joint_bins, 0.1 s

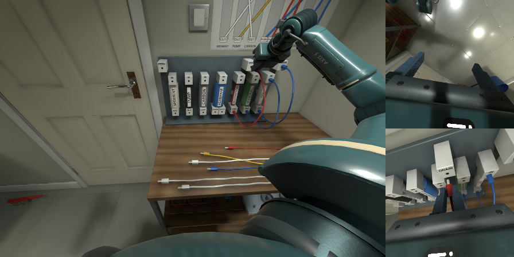R joints 67 92 -36 95 -111 79 30, 449 -616 321, 64 -36 -67, -50 -86 -2, 14. L joints 149 89 -123 125 -73 110 -142, 301 378 210, 0 0 -100, 1 100 0, 110. Torso joints 318. Base. Head -34 38. Camera 101 -48 458, 65 -44 -62, -56 -83 0

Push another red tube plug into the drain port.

128 128 128 127 128 128 128 0 128 128 128 128 128 128 128 255 128 128 128 128 128 128
